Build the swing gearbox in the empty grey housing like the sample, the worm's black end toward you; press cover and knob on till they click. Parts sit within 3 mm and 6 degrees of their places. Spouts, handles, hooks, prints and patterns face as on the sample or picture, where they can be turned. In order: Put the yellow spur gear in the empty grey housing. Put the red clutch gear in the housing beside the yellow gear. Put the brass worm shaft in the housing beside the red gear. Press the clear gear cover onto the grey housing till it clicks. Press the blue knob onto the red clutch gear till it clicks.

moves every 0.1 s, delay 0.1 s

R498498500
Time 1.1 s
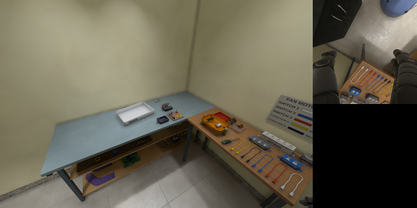C531 R675655284500600500414500552153t500408677i515590678m485590678e677501198 E531531

B501500501
B504500502
R499499500 B508500504
B513499507
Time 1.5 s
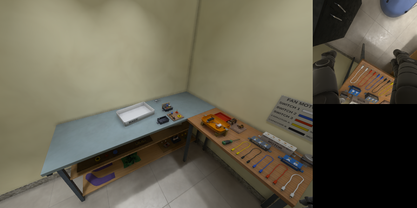C531 R675655285500600500414500552153t500408677i515590678m485590678e677501198 E531531

B517499510
B521499512
B525499514
B529499516
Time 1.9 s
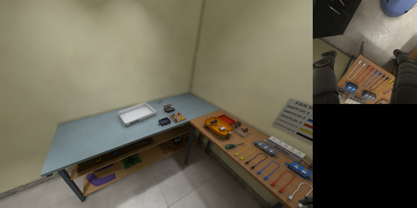C531 R675655285500600500414500552153t500408677i515590678m485590678e676502197 E531531

B532499518
B535499520
B538499522
B541499523
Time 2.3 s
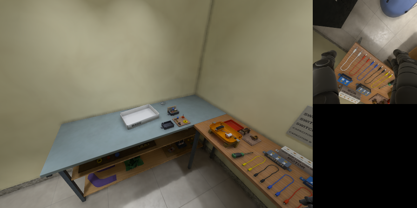C531 R675655285500600500414500552153t500408677i515590678m485590678e676501196 E531531

B545499525
B547498527
B548498528
B551499529
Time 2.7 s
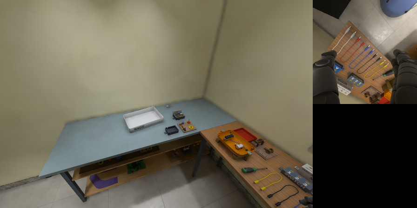C531 R675655285500600500414500552153t500408677i515590678m485590678e675501194 E531531

B553499529
B553499530
B553499531
B554499531
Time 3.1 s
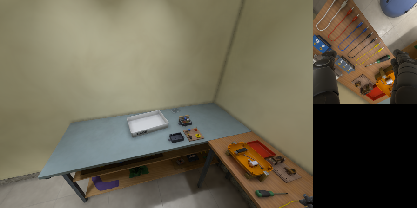C531 R675655285500600500414500552153t500408677i515590678m485590678e675501194 E531531

B555499531
B555499531
B555498531
B553498530
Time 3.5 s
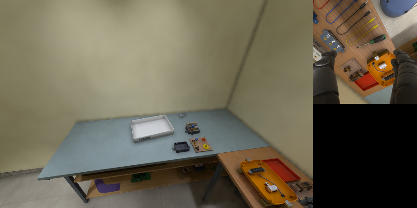C531 R675655285500600500414500552153t500408677i515590678m485590678e675501194 E531531

B552499529
B551499529
B550499528
B547499526
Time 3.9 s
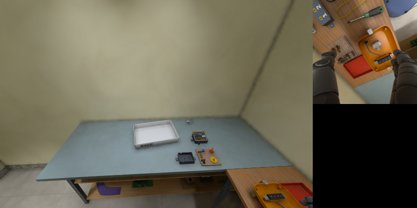C531 R675655284500600500414500552153t500408677i515590678m485590678e675501194 E531531

B545499525
B542499524
B539499523
B536499521
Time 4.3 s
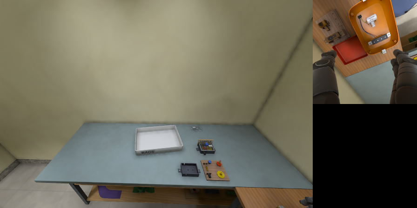C531 R675655284500600500414500552153t500408677i515590678m485590678e675501194 E531531

B533499519
B529499516
B526499514
B522499513
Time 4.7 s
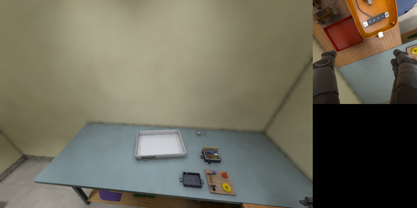C531 R675655284500600500414500552153t500408677i515590678m485590678e675501195 E531531

B518499510
B514499508
B510499506
B505500503
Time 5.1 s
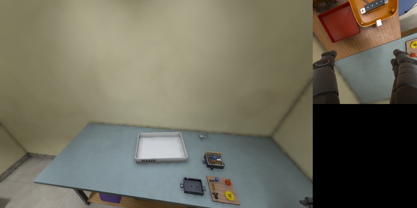C531 R675655284500600500414500552153t500408677i515590678m485590678e676501196 E531531

hold
hold
hold
hold
